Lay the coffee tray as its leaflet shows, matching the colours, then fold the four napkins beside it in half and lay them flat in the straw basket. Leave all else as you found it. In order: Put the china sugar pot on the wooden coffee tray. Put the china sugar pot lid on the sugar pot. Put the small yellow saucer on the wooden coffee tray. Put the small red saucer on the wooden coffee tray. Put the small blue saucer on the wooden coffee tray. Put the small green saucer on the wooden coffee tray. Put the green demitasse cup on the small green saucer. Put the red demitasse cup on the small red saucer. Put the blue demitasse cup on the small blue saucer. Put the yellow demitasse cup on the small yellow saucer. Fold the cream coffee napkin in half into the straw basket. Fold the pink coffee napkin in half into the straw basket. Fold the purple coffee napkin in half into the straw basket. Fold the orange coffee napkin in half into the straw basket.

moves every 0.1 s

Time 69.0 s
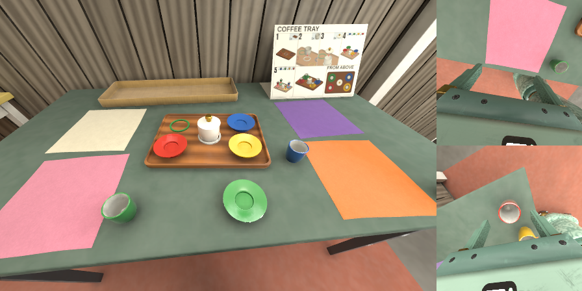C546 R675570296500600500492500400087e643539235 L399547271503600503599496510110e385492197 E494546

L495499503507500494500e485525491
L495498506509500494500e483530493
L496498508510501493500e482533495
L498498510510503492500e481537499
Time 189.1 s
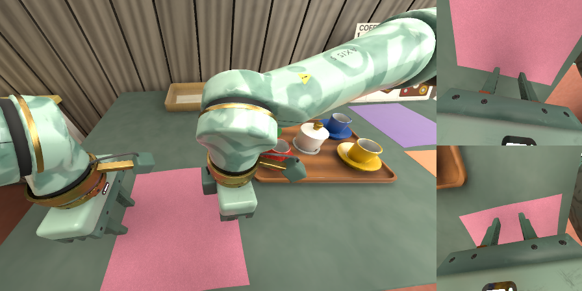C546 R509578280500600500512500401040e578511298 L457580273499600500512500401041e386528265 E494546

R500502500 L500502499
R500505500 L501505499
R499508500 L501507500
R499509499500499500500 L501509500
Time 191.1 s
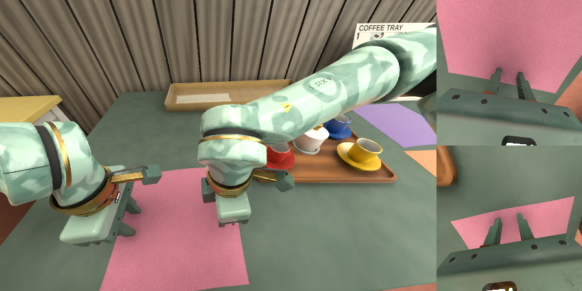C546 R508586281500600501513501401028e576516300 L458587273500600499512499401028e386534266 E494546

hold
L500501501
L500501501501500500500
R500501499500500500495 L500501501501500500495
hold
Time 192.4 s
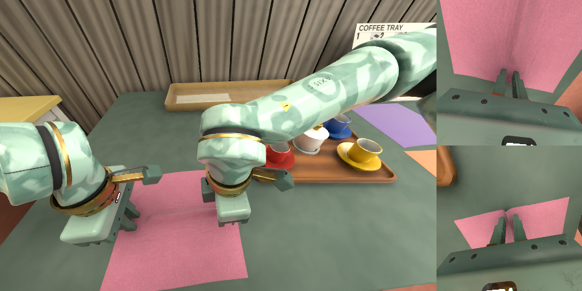C546 R508586281500600500512500401016e576516300 L458587273500600499511500401014e386534266 E494546

R500501499500500500495 L500501500500500500496
hold
R501501499500500500497 L500501500501500500497
hold
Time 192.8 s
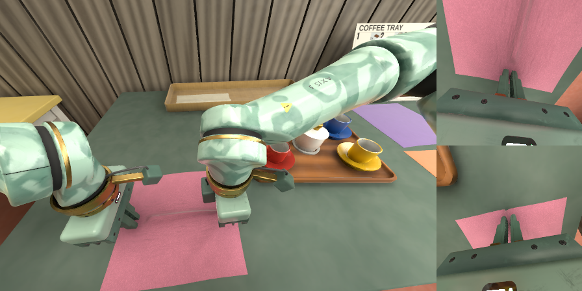C546 R508586280500600501513501401007e576516300 L458587273500600500511500401006e387534266 E494546

R500501499500500500503 L500501500500500500504
hold
hold
hold
R501501500499500500497 L500501500500500499497
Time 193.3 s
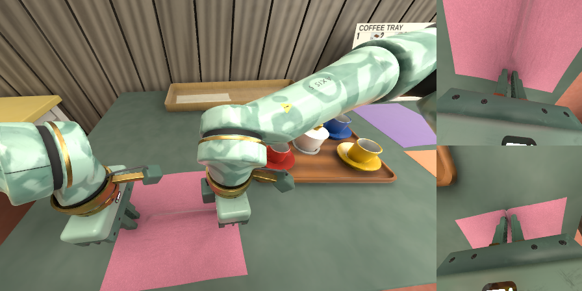C546 R508586280500600501513501401010e576516300 L458587273500600500511500401010e387534266 E494546

hold
R500501500500500500497 L500501500500499500497
hold
hold
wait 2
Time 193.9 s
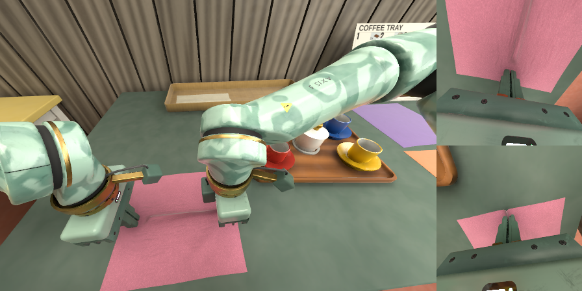C546 R508586280500600500513500401002e576516300 L458587273500600499512499401002e386534266 E494546

R500501499500500500505 L500501500501500500505
hold
L500501500500500500500
hold
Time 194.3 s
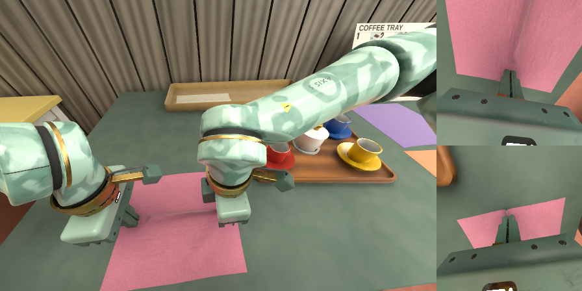C546 R508586280500600501513501401002e576516300 L458587273500600500512500401002e386534266 E494546

hold
hold
R500489500 L500490499
R500476500 L500476499
R501464500 L500464499
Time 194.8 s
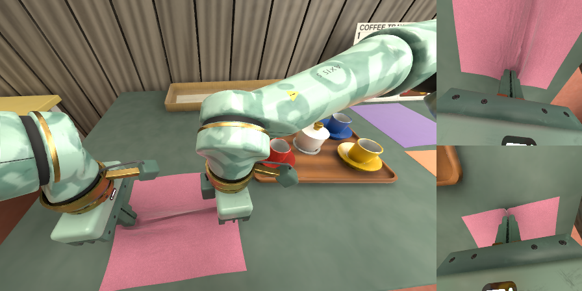C546 R508581280499600500513500401002e577513299 L458582273500600500512500401002e386530265 E494546

R501457500500501499500 L500457499
R500453501 L500453500e502470493
R499452505 L500453504500500501500e505472495
R500460519502500500500 L500460518502500501500
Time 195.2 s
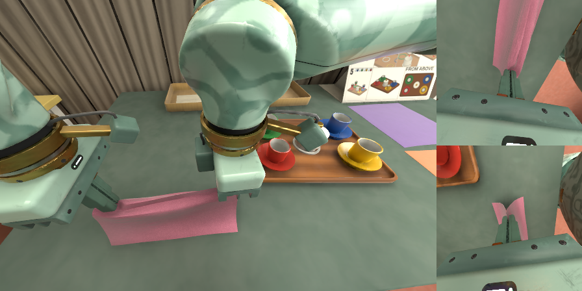C546 R508560281500600500512500401002e579502293 L458562274500600500512500401002e388517262 E494546

R501470533504500500500 L501469533505501501500
R501482544505500500500 L501481545506501501500
R500491549507501500500 L500490551507500501500
R500495551508501501500 L500494552507500501500
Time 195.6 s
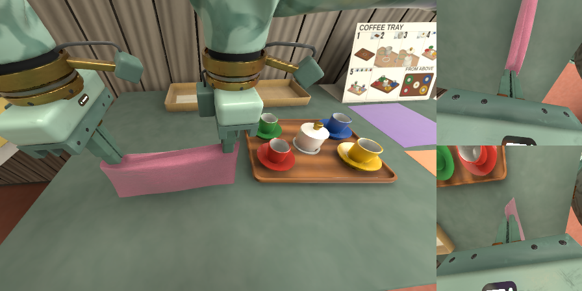C546 R508551296499600506512506401002e581498291 L458553289500600507511507401002e392513266 E494546

R501495551508500501500 L501495552508500501500
R501495551507500501500 L501494553508500501500
R500495551507501500500 L501494552508501501500
R500495552508501500500 L500494552508501500500e517512518
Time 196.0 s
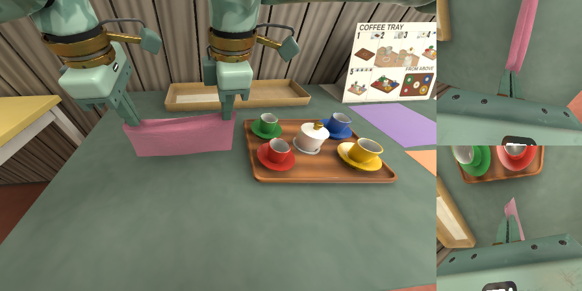C546 R508549319498599515511516402002e578498291 L458550312498599516511516402002e399516273 E494546

R501495551508500501500 L500495552508500500500e519514519
R501495551508500501500 L500495553508500501500e520515518
R501496552508500501500 L501495553508500501500
R500496551508500501500 L501496552508500501500
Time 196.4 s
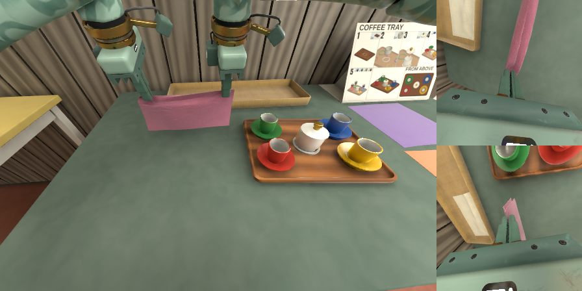C546 R509546344497596526510527404002e573500294 L458548338498596527510527404002e408521281 E494546

R500496551508501501500 L501497552508500501500
R501498551509501500500 L501497551509500501500
R501499548511500501500 L502499549511500501500
R501499543514500501500 L502499544515500501500
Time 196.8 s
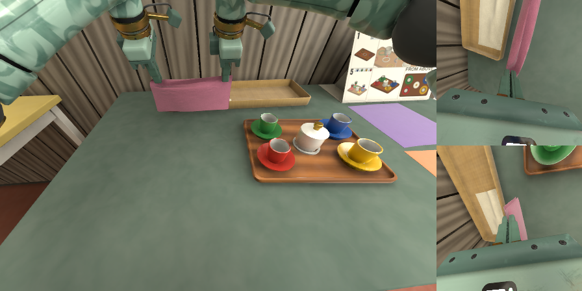C546 R509545366496592538509538408002e564505297 L459547361497593538509538408002e421525288 E494546

R502499538517500501500 L502499538518500502500
R501499536519500502500 L501499535519500502500
R501500535519499502500 L502499535519500502500
R501501535518499502500 L503500536519500502500
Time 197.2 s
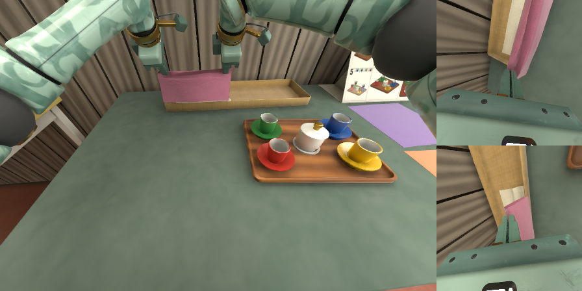C546 R510545383494580560508560421002e564510299 L460546377494580560508560421002e425531289 E494546

R501501535518500502500 L503500535519500502500
R501501534519500502500 L503500534519500502500
R501501534519500502500 L503500534519500501500
R502501534519499502500 L503501534519500501500
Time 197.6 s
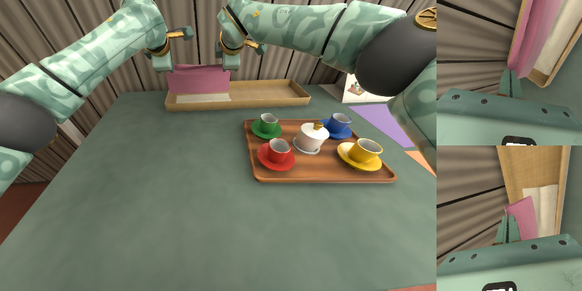C546 R512545398493561579506579439002e564516301 L461547393493561579506579439002e428535291 E494546

R501502533518499502500 L503501533518500502500
R499505531517499502500 L503505531517500502500
R498508529516500502500 L501509530516500502500
R497512526515500502500 L500513527515500502500
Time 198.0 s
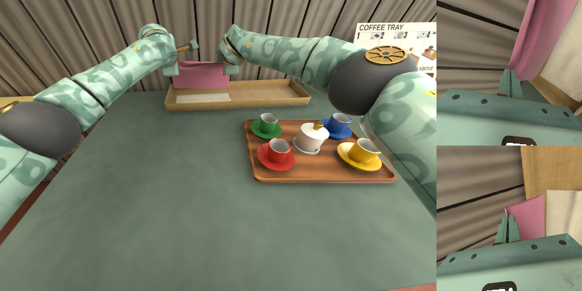C546 R512547413492540591504592460002e559526303 L461549407491540591504592461002e436539292 E494546

R497515523513499501500 L500515523512500501500
R496513519510499501500 L500514519510500501500
R496510514507500501500 L500512514508500501500
R497506506504500500500 L500507506
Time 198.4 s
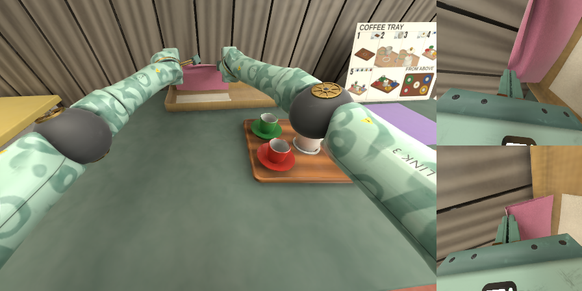C546 R512553422491526596502596474002e545538302 L461554416491525596503597475002e448542292 E494546

R498502500502500500500
R499500499
L501500499
hold
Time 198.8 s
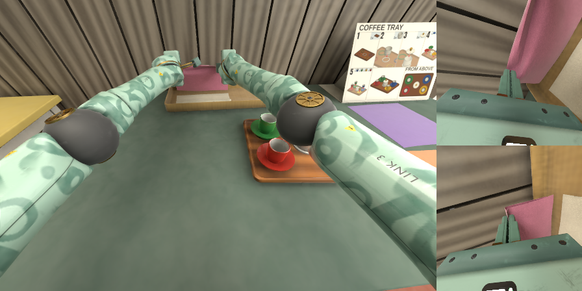C546 R511554422491525596502597475002e542540301 L461555416491524597503597476002e450542292 E494546

hold
hold
hold
hold
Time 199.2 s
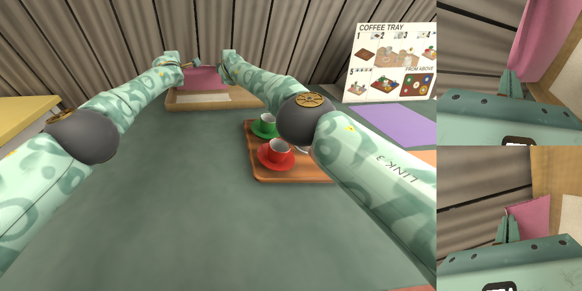C546 R511554422491525596502597475002e542540301 L461555416491524597502597476002e450542292 E494546

hold
hold
hold
hold
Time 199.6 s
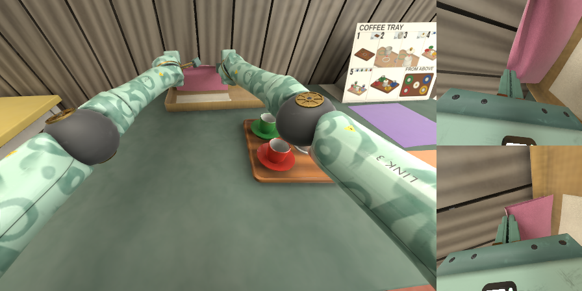C546 R511554422491525596502597475002e542540301 L461555416491524597502597476002e450542292 E494546

hold
hold
hold
hold
